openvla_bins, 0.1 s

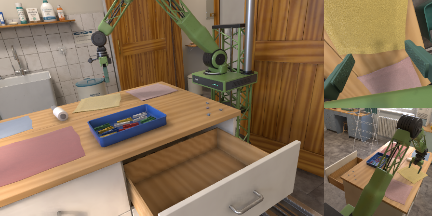R -343 -179 1344, 13 95 28, -25 -24 94, 104. Base. Camera 1284, -10 -92 -37

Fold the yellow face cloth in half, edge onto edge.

114 130 140 128 130 128 255 128 128 128
